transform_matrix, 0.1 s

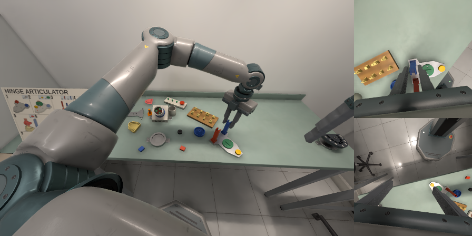R 439 -282 299, 0 0 -100, 0 100 0, 128. L 599 -38 97, 0 -1 -100, -48 -88 0, 31. Base. Head 25 47. Camera 127 32 564, 62 29 -73, 43 -90 0
right matrix: -1.000 0.000 -0.002 0.439 0.000 1.000 0.001 -0.282 0.002 0.001 -1.000 0.299; gripper: 0.128
left matrix: 0.879 -0.477 0.002 0.599 -0.477 -0.879 -0.005 -0.038 0.005 0.004 -1.000 0.097; gripper: 0.031
base: 0.000 0.000 0.000
head: 0.442 0.817

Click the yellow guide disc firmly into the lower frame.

right matrix: -1.000 0.000 -0.002 0.440 0.000 1.000 0.001 -0.282 0.002 0.001 -1.000 0.299
left matrix: 0.880 -0.475 0.000 0.600 -0.475 -0.880 0.004 -0.038 -0.001 -0.004 -1.000 0.104
base: 0.000 0.000 -0.001
